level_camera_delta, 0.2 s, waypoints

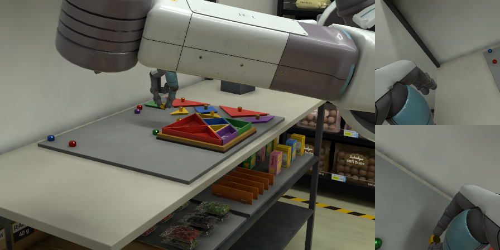R -72 451 1718, -1 100 0, -85 0 53, 5, tips 22 39 153, 24 75 155, 9 54 90. L -124 224 1170, 1 100 0, 99 -1 -17, 119, tips 22 14 152, 30 -130 154, 6 -130 154. Camera 549, 1 30 96, 100 -2 0

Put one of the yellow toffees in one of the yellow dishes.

R539501503500506499498t500501500i500498499m500500500 L501499500500500501500
